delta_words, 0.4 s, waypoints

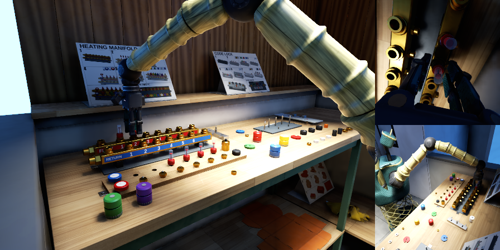R -218 232 854, 0 100 0, -57 0 82, 37. Base. Camera 1218, 0 25 97, 100 0 0

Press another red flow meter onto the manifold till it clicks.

R up 14 tipaway 0 open 8 B500500500
